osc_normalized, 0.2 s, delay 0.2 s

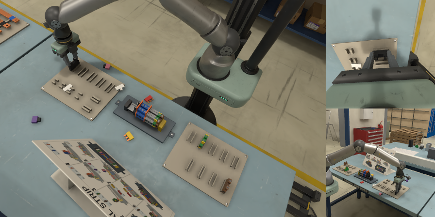R 394 -550 50, 0 0 -100, -100 0 0, 37. Base. Camera 816 75 840, -48 -17 -86, -51 85 12

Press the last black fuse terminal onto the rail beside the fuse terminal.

[0.008, 0.134, 0.098, 0.000, 0.000, 0.000, 0.99, 0.000, 0.000, 0.000]
